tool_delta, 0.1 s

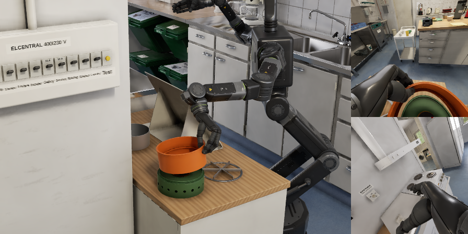R 40 518 2913, -62 33 -71, -77 -5 64, 96, tips 15 -12 123, 21 106 124, 4 106 125, -13 107 122, -28 104 102. L 106 816 1736, -26 87 -43, -85 0 53, 0, tips 16 -40 124, 22 -52 125, 3 -51 124, -13 -47 120, -28 -49 109. Base. Camera 1782, 0 37 93, 100 -1 0

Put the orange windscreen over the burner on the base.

R500501500500500500500 L496497509503500495500t502472486i498517492m501506497r501504498l500499500 B500500500
